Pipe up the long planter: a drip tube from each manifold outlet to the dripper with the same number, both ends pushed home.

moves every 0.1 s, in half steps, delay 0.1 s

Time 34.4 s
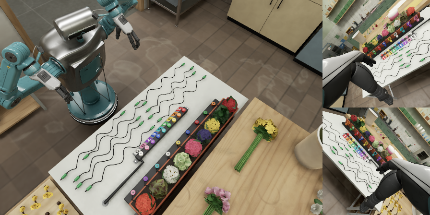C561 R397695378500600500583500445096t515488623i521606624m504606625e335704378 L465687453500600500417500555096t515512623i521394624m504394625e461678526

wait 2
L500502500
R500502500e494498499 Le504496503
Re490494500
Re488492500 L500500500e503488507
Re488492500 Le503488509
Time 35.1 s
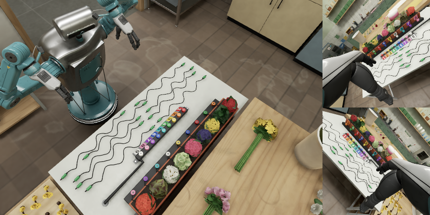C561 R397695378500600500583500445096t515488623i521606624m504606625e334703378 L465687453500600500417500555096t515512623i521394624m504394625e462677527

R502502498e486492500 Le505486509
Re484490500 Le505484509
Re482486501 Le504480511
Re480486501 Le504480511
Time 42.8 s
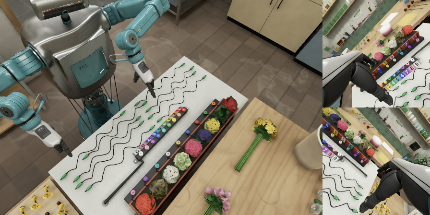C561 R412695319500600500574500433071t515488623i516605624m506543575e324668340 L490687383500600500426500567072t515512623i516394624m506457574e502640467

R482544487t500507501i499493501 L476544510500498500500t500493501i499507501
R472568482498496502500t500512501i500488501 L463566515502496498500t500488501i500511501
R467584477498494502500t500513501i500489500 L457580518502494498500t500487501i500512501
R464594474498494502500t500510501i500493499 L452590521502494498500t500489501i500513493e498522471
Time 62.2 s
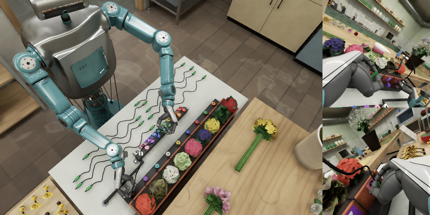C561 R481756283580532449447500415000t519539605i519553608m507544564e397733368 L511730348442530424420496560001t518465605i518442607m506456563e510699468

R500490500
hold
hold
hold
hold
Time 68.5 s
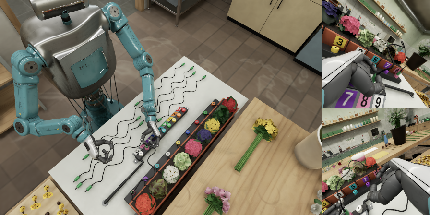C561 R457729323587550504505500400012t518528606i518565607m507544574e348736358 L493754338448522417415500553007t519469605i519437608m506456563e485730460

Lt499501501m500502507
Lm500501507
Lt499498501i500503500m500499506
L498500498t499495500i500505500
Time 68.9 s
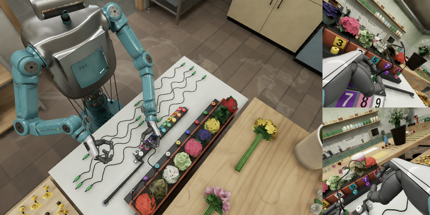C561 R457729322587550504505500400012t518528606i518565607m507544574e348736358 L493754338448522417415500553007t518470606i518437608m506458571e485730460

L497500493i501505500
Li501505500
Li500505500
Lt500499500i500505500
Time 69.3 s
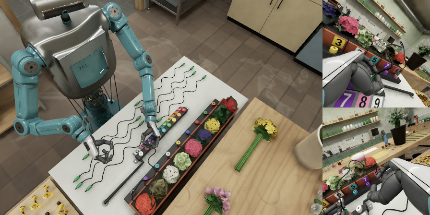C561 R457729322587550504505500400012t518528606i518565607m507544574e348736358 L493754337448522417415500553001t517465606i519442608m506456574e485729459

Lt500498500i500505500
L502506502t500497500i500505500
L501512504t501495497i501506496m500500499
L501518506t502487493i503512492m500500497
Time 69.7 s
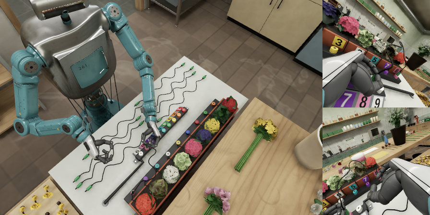C561 R457729323587550504505500400012t518528606i518565607m507544574e348736358 L493754337448522417415500553000t518464607i519447609m506456574e485729459

L501526504t502482489i504517488
L503534505t502480488i505519486m500500497
L503538507t502479486i505520484m500500497
L503536507t502477484i505522482m500500497
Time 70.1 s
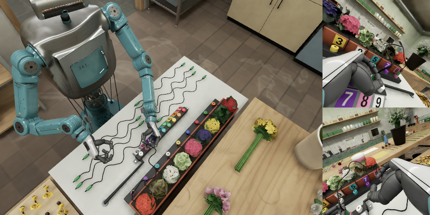C561 R457729323587549504505500400012t518528606i518565607m507544574e348736358 L493756338448521417415501553000t519462605i519447608m506456570e484729458

L503536507t502476483i505523481m500500497
Li505523481m500500497
Li505523481m500500497
hold
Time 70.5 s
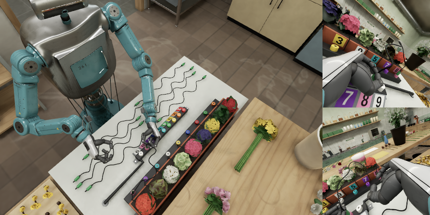C561 R457729323587549504505500400012t518528606i518565607m507544574e348736358 L493756338448520417416502553000t520462605i520447608m506456567e484729458

Lm500500497
L505532507
L503522505
L502508502
L500498500504500501500
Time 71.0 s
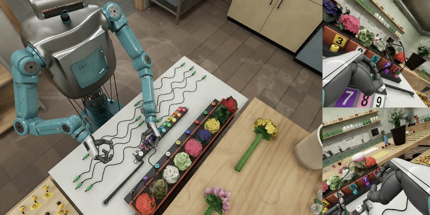C561 R457729323587549504505500400012t518528606i518565607m507544574e348736358 L493756338448521417415501553000t520462605i519447608m507456563e484730458

L498492500
L498492500
hold
L500494500
hold
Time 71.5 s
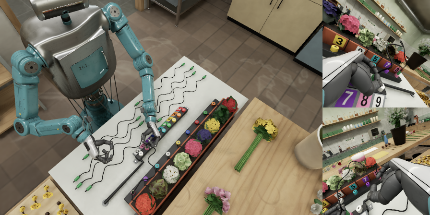C561 R457729322587550504505500400012t518528606i518565607m507544574e348736358 L493755338448522417415500553000t518461606i519448608m507456563e485730459

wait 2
L500492498
L500490498
L500490500
Lt505476483i505521482m500499499
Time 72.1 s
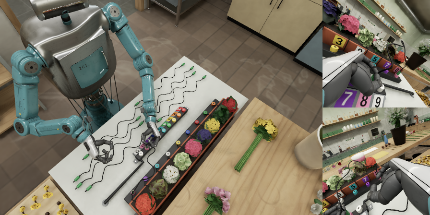C561 R457729322587550504505500400012t518528606i518565607m507544574e348736358 L493754337448522417415500553000t517460605i520451606m507456563e485729459

Lt504479486i504518485
Lt503482490i503516489m500499499
Lt503485491i503513490
Lt502487493i502511492m500500501
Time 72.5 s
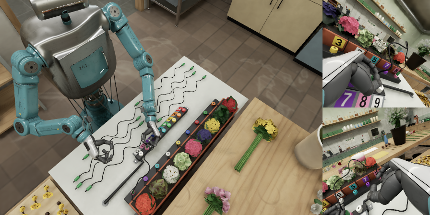C561 R457729322587550504505500400012t518528606i518565607m507544574e348736358 L493754338448522417415500553000t517460605i520451607m507455562e485729459

Lt502490495i502509494m500501503
Lt502492496i502507495m500501504
Lt501495498i501505497m500501504
Lt501496498i501504497m500500504
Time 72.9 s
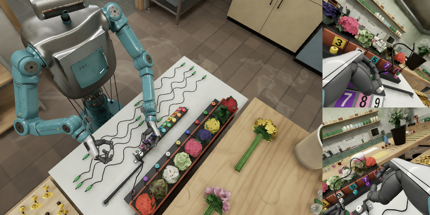C561 R457729323587550504505500400012t518528606i518565607m507544574e348736358 L493754338448522417415500553000t517461606i519450608m507456565e485729459

Lm500500504
hold
Lm500500502
hold
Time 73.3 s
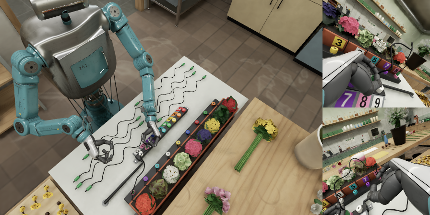C561 R457729323587550504505500400012t518528606i518565607m507544574e348736358 L493754338448522417415500553000t517461606i519449608m507456569e485729459

hold
hold
hold
hold
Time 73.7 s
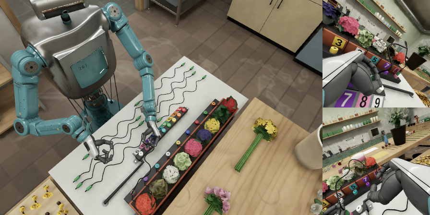C561 R457729323587550504505500400012t518528606i518565607m507544574e348736358 L493754338448522417415500553000t517461606i519449608m507456570e485729459

hold
hold
hold
hold
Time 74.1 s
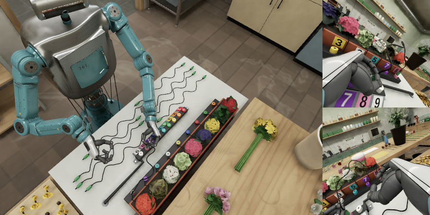C561 R457729323587550504505500400012t518528606i518565607m507544574e348736358 L493754338448522417415500553000t517461606i519449608m507456570e485729459

hold
R505504521497496508500 L498496498t501497499i500503498
R511510546491490517500 L498492498t501502499i499496499m500500502
R516514569490486523500 Lt501508501i499488500m500501503
R520516582489484529500 L500488500t501510500i499486499m500501503
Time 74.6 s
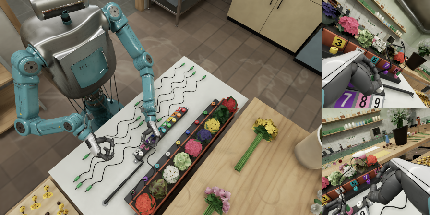C561 R458730327584555506508498400012t518528606i518565607m507544574e350736358 L493754338448523418415500553000t517462606i519448608m507456570e485729460

R520516590487482530500e544500493 L503480507t500509501m500500502
R522516590487480530500 L510462514i499495500m500499502
R522518590487480532500 L515438523t500501500
R522518592487480532500 L519420533e552474542
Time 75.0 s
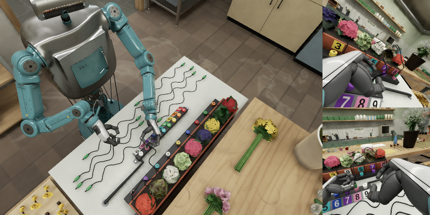C561 R462735346569572510522492403012t518528606i518565607m507544574e358736357 L493748339448522417415500553011t517472607i518435607m507457574e488729462

R522518592487480530500 L522426556505502495500
R524520593487480530500 L522446578512502490500
R524520593487482532500 L522470596516502488500
R522520592487482532500e585494525 L522484605518504487500
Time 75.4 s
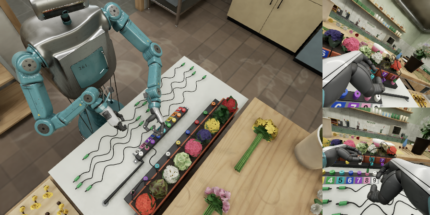C561 R466739365549586510538490408012t518528606i518565607m507544574e373738360 L498734350449528419415501553011t517471607i517434608m507456574e500723475

R522520592489482533500e583490529 L522492607521506485500
R524520591489482531500e583488537 L522494607521506485500
R524520593487480530500 L524498605521504485500
R522522592487480530500e573494564 L528500606523504483500e523426589
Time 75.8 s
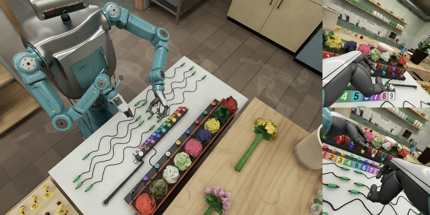C561 R470744385526596507551492415012t518528606i518565607m507544574e392736367 L502732373451544425417503556011t517471607i517434608m507456574e510712495

R522530590487482530500e548520609 L532502604523504483500e515422585
R521542584489484529500e530526618 L537506603521504483500
R514556567493488521500e518510570 L539510601521506483500
R511564546494490513500e512494514 L542512597523506483500
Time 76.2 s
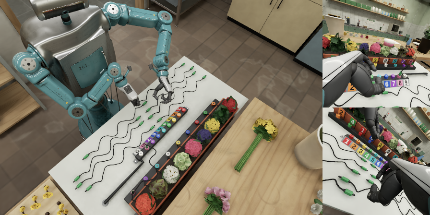C561 R474751404503600499564497423012t518528606i518565607m507544574e403738387 L509733395456561434418504558011t517471607i517434608m507456574e513697514

R507564523497494508500e506492489 L542512594523504483500
R502554510499498504500e500496484 L540514595523504483500
R499532504e498500488 L542514597523504483500
L542514596523504483500
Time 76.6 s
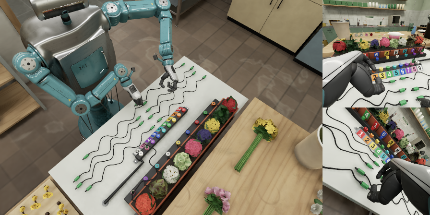C561 R475764411496600496567500426012t518528606i518565607m507544574e405737388 L519736417463576446421504561011t517471607i517434608m507456574e509686529

L542514596523504483500
L542516596523504483500
L542516596523504483500
L542516596523504483500
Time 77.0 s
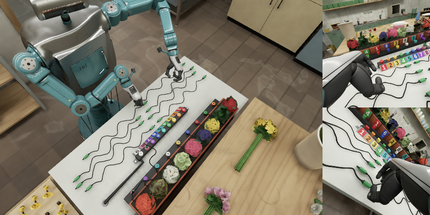C561 R475765411496600496567500426012t518528606i518565607m507544574e405737387 L528739438472587460423504563011t517471607i517434608m507456574e502681540

L542514596523504483500
L542514596523504483500
L542516596523502483500
L544516596523502483500
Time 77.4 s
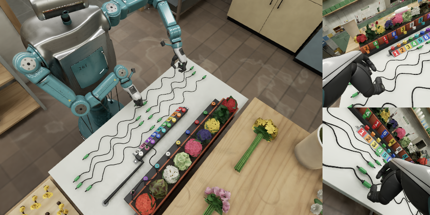C561 R475765411496600497567500426012t518528606i518565607m507544574e405737387 L537743459482595476425503566011t517471607i517434608m507456574e495678548

L542516596523504483500
L540518595523504483500
L539526589521504483500
L534536580519502485500
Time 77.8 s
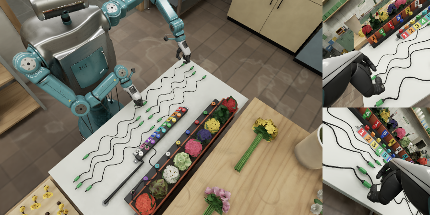C561 R475765411496600497567500426012t518528606i518565607m507544574e405737387 L547747480494599492427501568011t517471607i517434608m507456574e489675553

L527550561514502488500
L520562542509502491500
L510562524
L504552511502500498500
